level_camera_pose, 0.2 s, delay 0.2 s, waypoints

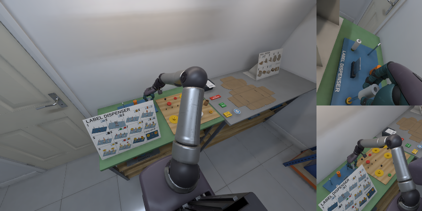R -73 635 620, 0 100 0, -100 0 0, 14, tips 16 32 124, 24 62 126, 7 62 126, -10 42 56, -22 42 51. Base. Camera 764, 0 75 67, 100 0 0
R482659405500600500400500500014t500500500i500500500m500500500r500500500l500500500 B500500500

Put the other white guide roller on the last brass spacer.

R482668405500600500400500501001t501513496i499494498m500492497 B501500500
